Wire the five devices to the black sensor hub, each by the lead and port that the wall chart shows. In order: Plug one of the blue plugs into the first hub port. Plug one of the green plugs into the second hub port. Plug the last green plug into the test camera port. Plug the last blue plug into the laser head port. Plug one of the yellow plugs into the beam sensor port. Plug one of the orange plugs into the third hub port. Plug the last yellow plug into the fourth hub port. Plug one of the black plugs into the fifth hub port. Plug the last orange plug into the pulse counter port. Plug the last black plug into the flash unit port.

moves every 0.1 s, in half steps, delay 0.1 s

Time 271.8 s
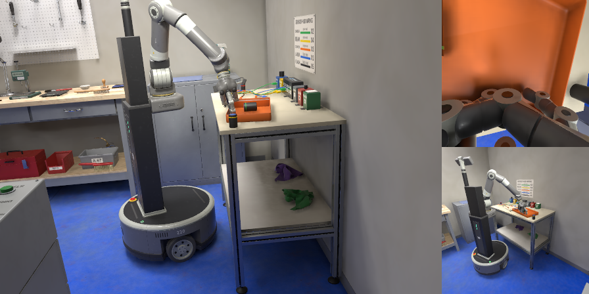C518 R506603692518594470501469405013t500486661i530447561m500522678r470446560e425476747

R508488500t500492510e504496510
R513478502t500497505e506494519
R515468502t500503500e501492518
R513464502t500505497
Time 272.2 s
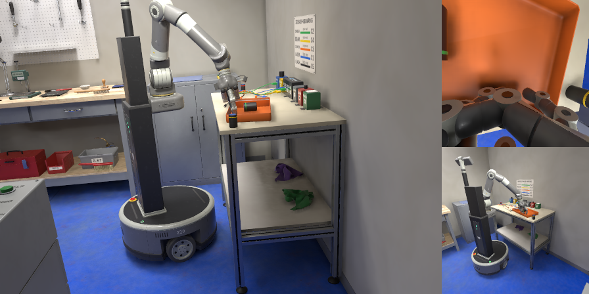C518 R508600692518594470502469405022t500477672i530447561m500522678r470446560e425476749

R506464500t500504497
R503474500t500503497
R501482499t500502497
hold
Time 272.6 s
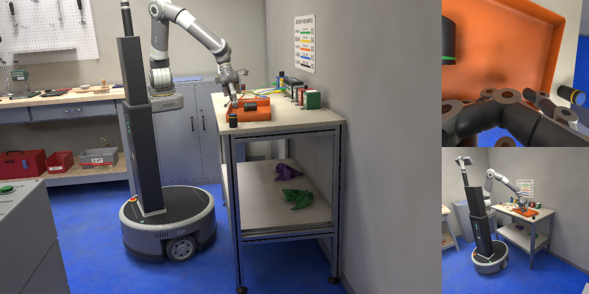C518 R509593692518594470502469405017t500482668i530447561m500522678r470446560e424474752

R500498500t500501499
hold
hold
R497478511e496490525
R496454525e491482549
